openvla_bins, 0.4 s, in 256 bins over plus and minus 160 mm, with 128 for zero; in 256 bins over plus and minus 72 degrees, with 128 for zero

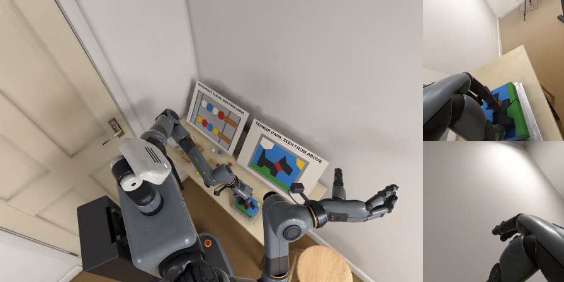R 375 101 596, 65 -58 50, 74 31 -59, 96, tips 17 -13 122, 29 106 123, 6 107 125, -18 107 121. L 160 298 1220, 10 57 82, -91 -29 31, 10, tips 17 -26 124, 25 -62 125, 6 -45 64, -14 -43 56. Base. Camera 1249, -9 -58 -81

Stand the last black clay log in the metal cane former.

128 128 128 128 128 128 255 128 128 128 128 128 128 128 128 128 128 128 128 129 132 133 128 128 128 0 128 128 128 128 128 128 128 128 128 128 128 128 128 128 128
